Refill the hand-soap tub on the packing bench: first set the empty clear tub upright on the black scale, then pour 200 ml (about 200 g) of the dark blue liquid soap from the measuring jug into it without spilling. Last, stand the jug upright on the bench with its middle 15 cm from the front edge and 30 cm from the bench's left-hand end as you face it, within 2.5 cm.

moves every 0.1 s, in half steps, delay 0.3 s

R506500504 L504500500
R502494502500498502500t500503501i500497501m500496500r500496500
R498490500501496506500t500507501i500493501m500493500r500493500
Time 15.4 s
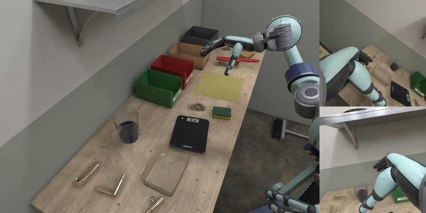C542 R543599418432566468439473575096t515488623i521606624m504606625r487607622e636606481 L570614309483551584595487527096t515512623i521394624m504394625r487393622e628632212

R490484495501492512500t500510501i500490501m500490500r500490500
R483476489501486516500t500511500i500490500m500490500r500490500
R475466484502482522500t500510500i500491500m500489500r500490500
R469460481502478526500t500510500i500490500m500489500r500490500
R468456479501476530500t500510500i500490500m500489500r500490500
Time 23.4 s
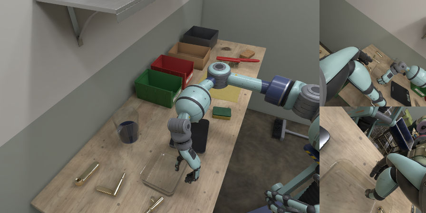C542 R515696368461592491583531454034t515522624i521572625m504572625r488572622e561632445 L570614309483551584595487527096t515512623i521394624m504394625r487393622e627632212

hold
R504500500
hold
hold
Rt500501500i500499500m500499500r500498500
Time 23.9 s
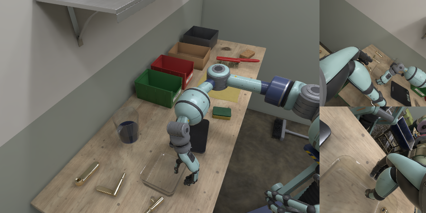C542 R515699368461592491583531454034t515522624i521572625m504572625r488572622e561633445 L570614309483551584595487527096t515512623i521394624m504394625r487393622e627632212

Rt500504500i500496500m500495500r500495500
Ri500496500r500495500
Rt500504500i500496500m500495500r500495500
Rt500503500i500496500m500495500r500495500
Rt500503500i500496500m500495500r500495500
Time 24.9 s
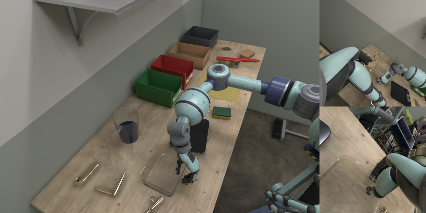C542 R515699368461592491583531454017t515530624i521562625m504560625r488560622e561633445 L570614309483551584595487527096t515512623i521394624m504394625r487393622e627632212

Rt500504500i500495500m500495500r500494500
Rt500504500i500495500m500495500
Rt500504500i500495500
Rt500504500i500495500m500499500
Rt501508497i500496498m500497498r500496500
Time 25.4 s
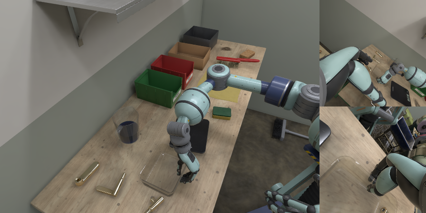C542 R515699368461592491583531454003t515536624i521555625m504553626r488552622e561633445 L570614309483551584595487527096t515512623i521394624m504394625r487393622e627632212

Rt503523490i499489494m501492496
Rt505535481i498482489m501488493r501494497
R502496500t505537479i498479488m501488493r501493496
R502488500i498478488r501495497
R504474500i497478489r501497498
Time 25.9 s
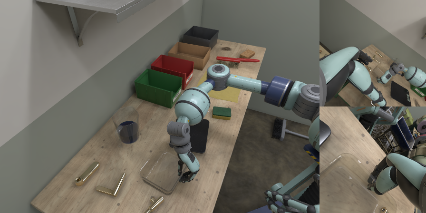C542 R515699368461592491583531454000t516539623i521553625m505551625r488548622e561633445 L570614309483551584595487527096t515512623i521394624m504394625r487393622e627632212

R504452502m498488494r501498499
R507434507i498477488e491476489
R518428524502496500500e502472502
R532434547502490502500e514476519
R546460568500484502500
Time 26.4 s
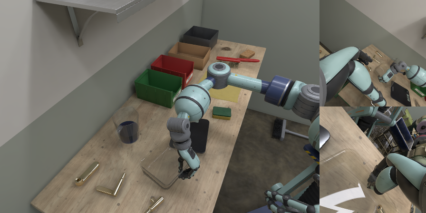C542 R515690368461592491583530454000t517540623i521553625m507550625r488546620e561630446 L570614309483551584595487527096t515512623i521394624m504394625r487393622e627632212

R553484583500482500500
R555496587502482500500
R555500587502482502500
R555500587502480502500t502535480m499489493r500499500
R557498587502480500500
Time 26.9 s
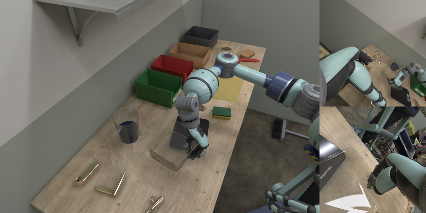C542 R526681386462591486588532466000t517540623i521553625m506550625r488546620e574627460 L570613309483551584595487527096t515512623i521394624m504394625r487393622e628632212

R555498583502482500500
R549502579502484500500m503491495
R543512566502486500500
R534522551502488500500
R521530532500492500500t502535480m500489493r500498499
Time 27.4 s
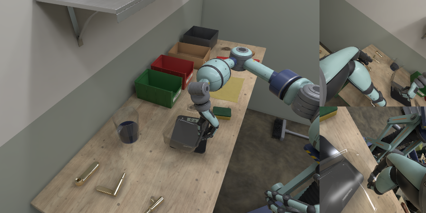C542 R540681408464591480593533482000t516540623i521553625m503549624r488546621e594629474 L570613309483551584595487527096t515512623i521394624m504394625r487393622e628632212

R511534517
R505528508
R504516502502500500500
R504506500
hold
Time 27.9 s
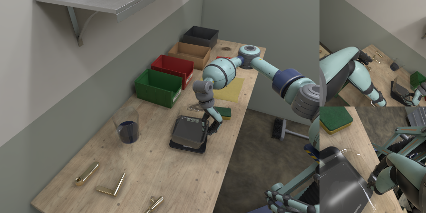C542 R545689416465591478594533488000t517540623i521553625m506550625r488546621e602630478 L570614309483551584595487527096t515512623i521394624m504394625r487393622e627632212

R502498500500500502500
hold
hold
R502500502500498498500
R502502502500496496500
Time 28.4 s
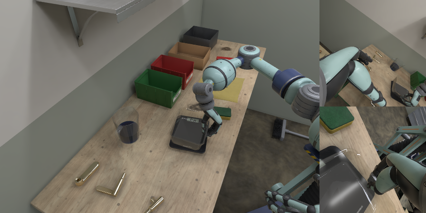C542 R545690416465591479594533488000t517540623i521553625m506550625r488546621e602630478 L570614309483551584595487527096t515512623i521394624m504394625r487393622e628632212

R502504502503494494500
R502504502503492494500
R502504500503492494500t500535480
R502506500503494494500
R504508500
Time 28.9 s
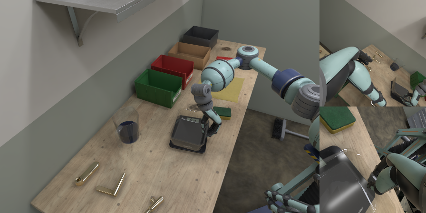C542 R545691416470593478595529492000t517540623i521553625m506550625r488546621e599630477 L570614309483551584595487527096t515512623i521394624m504394625r487393622e628632212

R504510502500498498500
R504508502
R502506500
hold
hold
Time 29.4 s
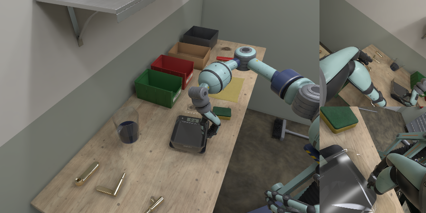C542 R545693416474594478597526496000t517540623i521553625m506550625r488546621e597630476 L570614309483551584595487527096t515512623i521394624m504394625r487393622e628632212

hold
R502500502500500500500
R502502502500500498500
hold
R504500500
hold
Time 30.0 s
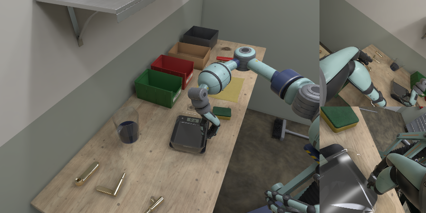C542 R545694416475594478597525496000t517540623i521553625m506550625r488546621e596631476 L570614309483551584595487527096t515512623i521394624m504394625r487393622e628632212

hold
Rt499527487i498482491m499490495
Rt499510497i500494498m499497499r500499500
Rt499500500i499500500m499500500r500501500
Rt499500500i499501500m500501500
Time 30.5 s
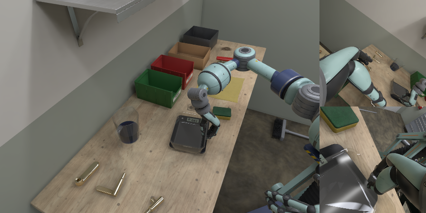C542 R545694416475594478597525496000t517540623i522553625m507549625r488546621e596631476 L570614309483551584595487527096t515512623i521394624m504394625r487393622e628632212

Rm500501499r500502500
Rt500500499i499501500m500501500r500502500
R502500500t500498499i499503500m500503500r500504500
Rt499494499i499508499m500510500r500509500
Rt498489500i500511500m500513501r500514501
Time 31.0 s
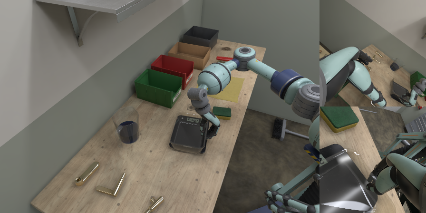C542 R545694416475594479597525496001t517537624i522555625m507551625r488548621e596631476 L570614309483551584595487527096t515512623i521394624m504394625r487393622e628632212

Rt498488501i500512500m499511500r500514501
Rt499489501i500511500m498513500r500515501
Rt500489501i500510500m498513500r500511500
Rt500489500i500511500m499513500r500512500
Rt500489500i500511500m499511500r500513500
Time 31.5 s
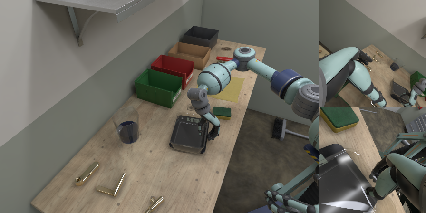C542 R545694416475594479597525496029t515523624i521569625m506567625r488566622e596631476 L570614309483551584595487527096t515512623i521394624m504394625r487393622e628632212

Rt500489500i500511500m499511500r500514500
Rt500489500i500511500m500511500r500513500
Rt500489500i500511500m500511500r500512500
Rt500489500i500510500m500510500r500511500
Rt500489500i500510500m500510500r500511500
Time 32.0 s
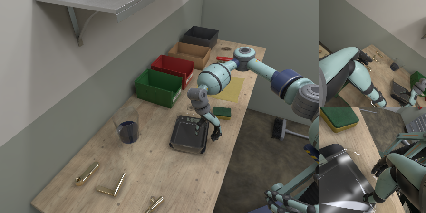C542 R545694416475594479597525496065t515506624i521587625m504587625r488587622e596631476 L570614309483551584595487527096t515512623i521394624m504394625r487393622e628632212

Rt500490499i500509500m500511500r500511500
Rt500493499m500509500r500509500
Rt500496499i500504499m500506500
hold
Ri500502499
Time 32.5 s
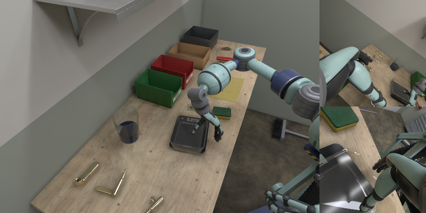C542 R545694416475594479597525496096t515490624i521603625m504604625r487605622e596631476 L570614309483551584595487527096t515512623i521394624m504394625r487393622e628632212

hold
hold
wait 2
R504496502
R504488502
R506476503
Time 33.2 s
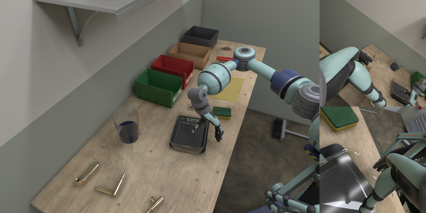C542 R545694416475594479597525496096t515488623i521606624m504606625r487607622e596631476 L570614309483551584595487527096t515512623i521394624m504394625r487393622e628632212

R508456505
R507436507
R499424508506496503500
R489422507512490505500
R474448502519486508500
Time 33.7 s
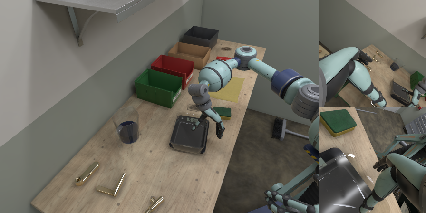C542 R546685417475594478597525496096t515488623i521606624m504606625r487607622e598630476 L570614309483551584595487527096t515512623i521394624m504394625r487393622e628632212

R462478497525482512500e429486460
R456492496529480515500e429484458
R456492498529480515500
R458492498527482512500
R458490496527482514500
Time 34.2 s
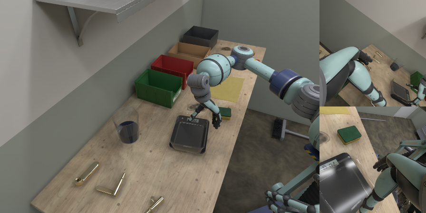C542 R538674418468595492593532515096t515488623i521606624m504606625r487607622e588626471 L570613309483551584595487527096t515512623i521394624m504394625r487393622e628632212

R458492496529480515500
R458494498529480515500
R458494498527480514500e450484454
R458494498527480514500e454476454
R458490498527482514500e456476454
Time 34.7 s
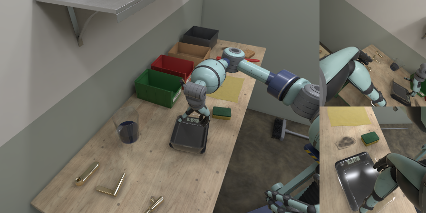C542 R525672418457590510584536540096t515488623i521606624m504606625r487607622e577624463 L570614309483551584595487527096t515512623i521394624m504394625r487393622e628632212

R460492499527482514500e458474452
R460494499529480515500e460476452
R458494498529480515500e464486457
R458492498527480514500e464490455
R460496501527480512500
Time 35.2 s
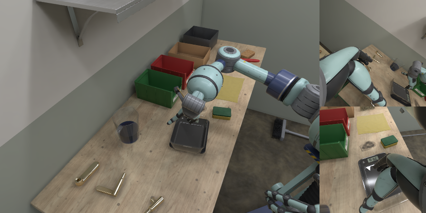C542 R512670418443579523570532564096t515488623i521606624m504606625r487607622e569618455 L570614309483551584595487527096t515512623i521394624m504394625r487393622e628632212

R460494501527480514500
R460494501527482514500
R458494500527482514500
R458496500527480514500
R456502502527480514500
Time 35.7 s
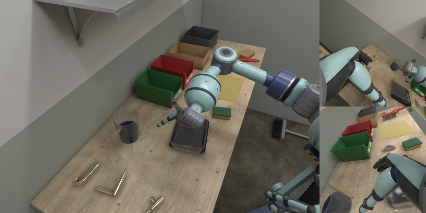C542 R499668418429564529553521582096t515488623i521606624m504606625r487607622e564616448 L570614309483551584595487527096t515512623i521394624m504394625r487393622e628632212

R451512504527482512500
R447532508523484512500
R447552512517488510500
R457558514510492505500
R467554511
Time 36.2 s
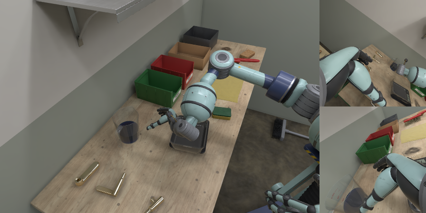C542 R484670418418548530536504593096t515488623i521606624m504606625r487607622e560618442 L570614309483551584595487527096t515512623i521394624m504394625r487393622e628632212

R477546510500498502500
R485536507
R492524505
R496514504
R500506504
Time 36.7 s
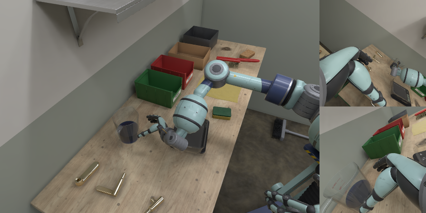C542 R475684421415544529532500595096t515488623i521606624m504606625r487607622e556625436 L570614309483551584595487527096t515512623i521394624m504394625r487393622e628632212

hold
R504498502
R504498500
hold
Rt500497499i500504498m500502499
Rt499489495i500513494m500508496r500505497
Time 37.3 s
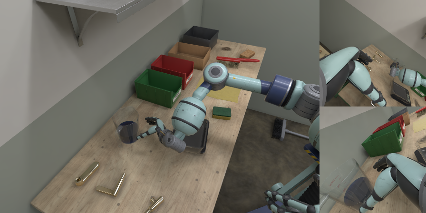C542 R474686421415544529532500595096t515488623i521606624m504606625r487607622e556626436 L570614309483551584595487527096t515512623i521394624m504394625r487393622e628632212

Rt499482490i500516490m500515490r500511493
Rt503481486i500519486m500516488r500519487
Rt503487489m500515488
Rt500493493i500507493m500510492
Rt497498497r500506494
Rt498499499
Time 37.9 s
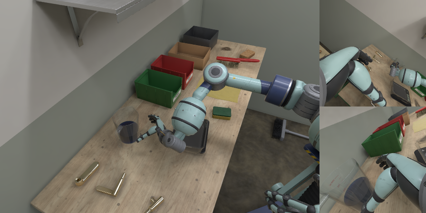C542 R474686421415544529532500595096t517466609i521628610m504625612r487625610e556626436 L570614309483551584595487527096t515512623i521394624m504394625r487393622e628632212

R502498502t500501501i500498502m500498502r500497503
R496504504t501505505i500495505m500494505r500495505
R486510505500502500500t501508506i500492507m500494505r500495504
R471518510t500504504i500495504m500495504r500494504
R459524515t500502502i500495504m500495504
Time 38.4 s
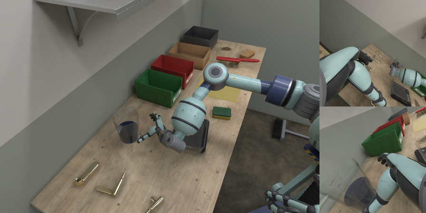C542 R473686422415544529532500595096t515465609i521627609m504628611r487626609e555626435 L570614309483551584595487527096t515512623i521394624m504394625r487393622e628632212

R456520516502500498500t500501501
R458510517t500502501m500497502r500499501
R463504515500504500500t500503502
R469500513500506500500t500501500i500497501
R477500510500508500500t500507503i500494502m500497501
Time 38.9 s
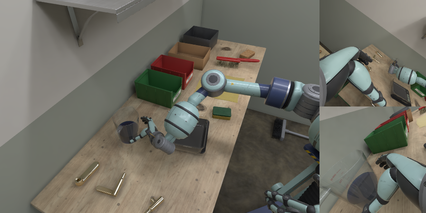C542 R462692425416545530533499594096t515472614i521620616m504620616r487620613e552631429 L570614309483551584595487527096t515512623i521394624m504394625r487393622e628632212

R483498507500508500500t500501500i500501500m500501500
R494498505i500503499m500501500
R500496504500502500500
Rt500499500
hold
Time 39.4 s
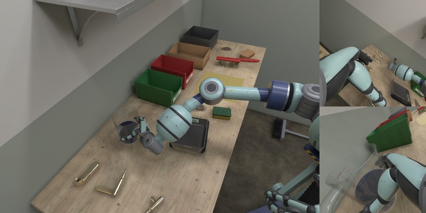C542 R455692428418545535539499592096t515475615i521619616m504620617r487620613e550634421 L570614308483551584595487527096t515512623i521394624m504394625r487393622e628632212

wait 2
Rt500503502i500496503m500496503r500497502
Rt500505503i500494504m500495504r500495503
Ri500494504m500495504r500495503
R504496502t500499499i500499500m500494503r500496503
Rt501497498m500494503r500496503
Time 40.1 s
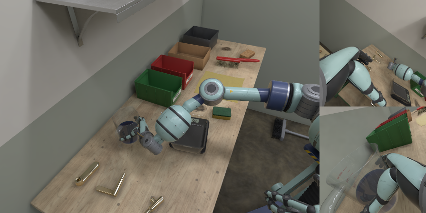C542 R455692428418545536539499592096t515477617i521616618m504617620r488618615e550634421 L570614309483551584595487527096t515512623i521394624m504394625r487393622e628632212

Rm500494503r500496503
Rm500495503r500495503
Rt500506502i500498501m500498500r500496502
Rt500521507i500489504m500494500
Rt501535509i500481506m500488501
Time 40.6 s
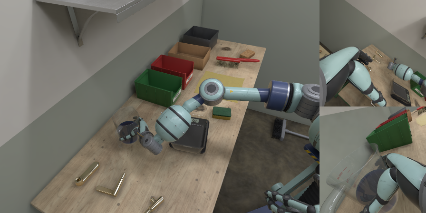C542 R455692428418545536540499592096t515475616i521615618m504610624r488611620e550634421 L570614309483551584595487527096t515512623i521394624m504394625r487393622e628632212

Rt502534506i499479505m500485501
Rt502531505i499477506m500482502r500499501
Rt500533503i499475506m500481502r500497501
hold
hold
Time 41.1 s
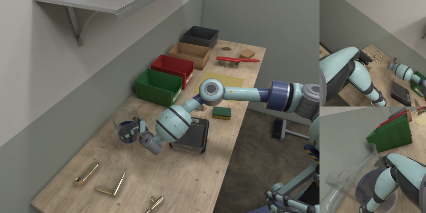C542 R455692428418545536539499592096t516488621i521611620m504608624r488608621e550635421 L570614309483551584595487527096t515512623i521394624m504394625r487393622e628632212

hold
hold
hold
hold
Rt499532502m501480502r500498500
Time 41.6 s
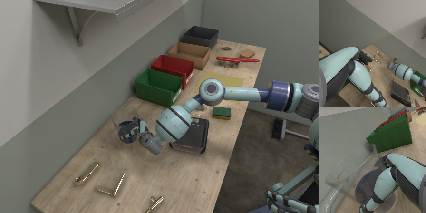C542 R455692428418545536539498592096t516488622i521611620m504608624r488606622e550635421 L570614309483551584595487527096t515512623i521394624m504394625r487393622e628632212

hold
Rt498531502i500474506r500492502
hold
hold
R506494503
R506488503t498529502i500472506m500478502
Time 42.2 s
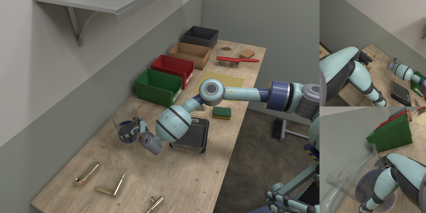C542 R455692428418545536539499592096t516489623i521612620m504609624r487605622e550635421 L570614309483551584595487527096t515512623i521394624m504394625r487393622e628632212

R504476502
R506466501
R506466501t498528502m501477502r501492502
R508472501500502502500
hold
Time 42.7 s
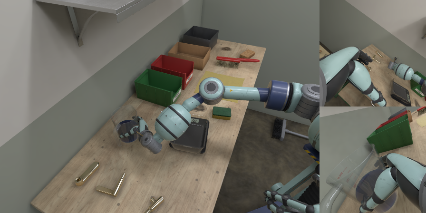C542 R454689428418545536539499592096t515489623i521613620m503609625r487606622e550632422 L569614309483551584595487527096t515512623i521394624m504394625r487393622e628632212

hold
hold
R506486501
R508476501
R508460501t499527502i500471506r501491502
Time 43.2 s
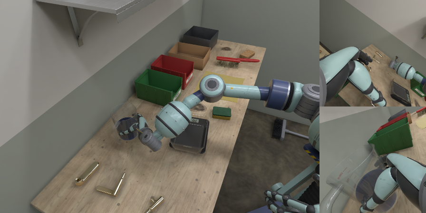C542 R454686428418545536540499592096t514489623i521613620m503610625r487606622e550631423 L569614309483551584595487527096t515512623i521394624m504394625r487393622e628632212

R510448499
R521434492498500502500e499472492
R536428483498502502500e500468496
R557434471496504504500t500527502i500470506m501476502r501490502e500470498
R574448458494506503500
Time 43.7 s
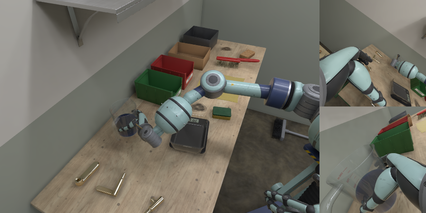C542 R456677427418545536540500592096t514489623i521613620m503610625r487606622e552625426 L569614309483551584595487527096t515512623i521394624m504394625r487393622e628632212

R587468449494508503500
R591482446494508505500
R591488446494508505500
R589488445492508505500e490496475
R591490444492508505500e487474459
